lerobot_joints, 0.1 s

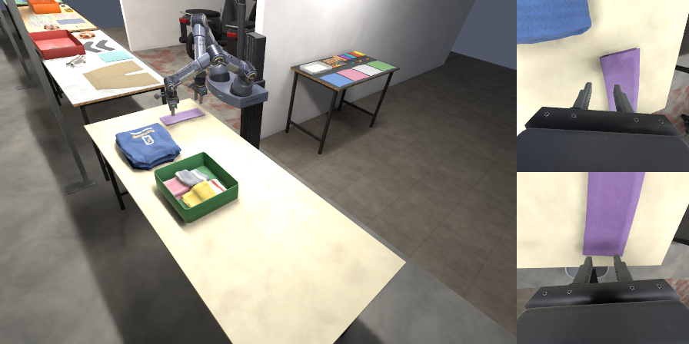R joints -47 54 -5 104 -27 48 54, 352 38 121, 3 -20 -98, 22 -95 20, 40. L joints 2 57 11 71 -15 57 0, 578 101 123, -5 -28 -96, -23 -93 28, 40. Torso joints 578. Base. Camera 1211 1706 1045, -51 -57 -64, -78 62 8
{"right_j1.pos": -47.1, "right_j2.pos": 53.5, "right_j3.pos": -4.5, "right_j4.pos": 103.9, "right_j5.pos": -27.3, "right_j6.pos": 47.7, "right_j7.pos": 53.5, "right_grip.pos": 36, "left_j1.pos": 1.6, "left_j2.pos": 56.9, "left_j3.pos": 10.6, "left_j4.pos": 71.3, "left_j5.pos": -15.0, "left_j6.pos": 56.5, "left_j7.pos": -0.2, "left_grip.pos": 37, "t1.pos": 577.6, "forward.pos": 0.0, "left.pos": 0.0, "turn_left.pos": 0.0}

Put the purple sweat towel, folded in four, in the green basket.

{"right_j1.pos": -41.0, "right_j2.pos": 48.9, "right_j3.pos": -2.2, "right_j4.pos": 108.3, "right_j5.pos": -29.4, "right_j6.pos": 43.2, "right_j7.pos": 44.1, "right_grip.pos": 36, "left_j1.pos": 1.2, "left_j2.pos": 55.9, "left_j3.pos": 10.8, "left_j4.pos": 71.9, "left_j5.pos": -17.9, "left_j6.pos": 59.5, "left_j7.pos": -5.9, "left_grip.pos": 37, "t1.pos": 577.5, "forward.pos": 0.0, "left.pos": 0.0, "turn_left.pos": 0.0}
